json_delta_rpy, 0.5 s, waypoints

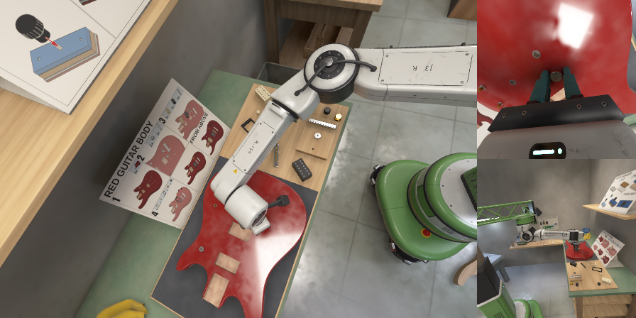R 872 65 924, 0 0 -100, -44 90 0, 28. Base. Camera 804 160 1678, 13 -37 -92, -98 8 -18

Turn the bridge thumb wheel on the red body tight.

{"arm": {"position": {"x": 0.7, "y": -0.4, "z": 0.1}, "rotation": {"roll": 0.0, "pitch": 0.0, "yaw": 2.4}, "grip": 0.14}, "base": {"forward": 0.1, "left": 0.1, "turn_left": 0.0}}
